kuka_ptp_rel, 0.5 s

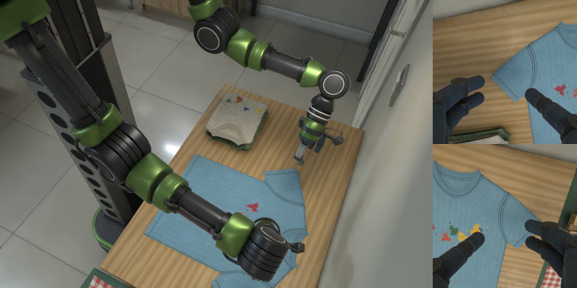R joints 7 22 67 37 -101 67, 590 -219 954, 8 -1 -100, 30 -96 3, 50, tips 0 -34 146, 12 33 146, -12 33 146. L joints -3 20 69 38 -94 77, 589 128 954, 8 1 -100, -27 -96 -3, 50, tips 0 34 145, 12 -33 146, -12 -33 146. Torso joints 816. Base. Camera 621 -515 1805, -27 53 -81, 89 45 -1

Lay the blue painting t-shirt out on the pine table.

R: PTP_REL {A1 0.27, A2 -2.96, A3 5.51, A4 1.74, A5 5.89, A6 13.86}
R: GRIP(50.1)
L: PTP_REL {A1 -2.78, A2 -2.59, A3 4.83, A4 -0.32, A5 8.02, A6 15.97}
L: GRIP(50.0)
